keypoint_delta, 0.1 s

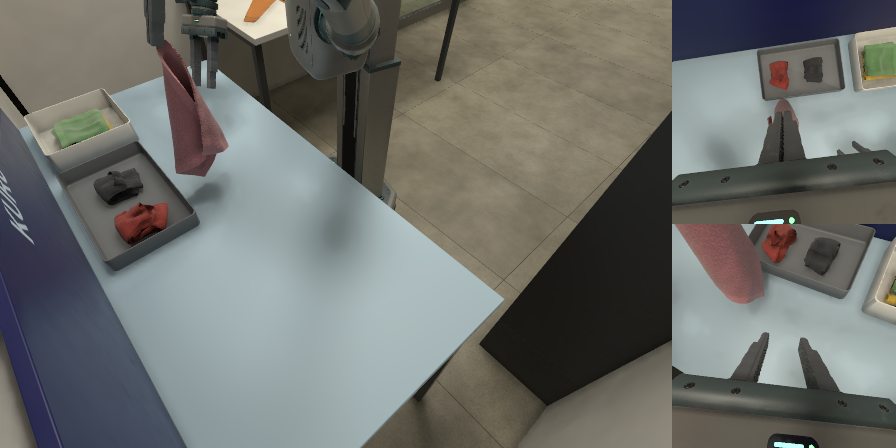R -370 580 962, -13 85 -51, -85 18 50, 49. L -350 348 734, -25 94 -22, -66 0 75, 2. Base. Camera 765, 0 79 62, 100 0 0

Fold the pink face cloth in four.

L500500500503500497497500503 B500500500
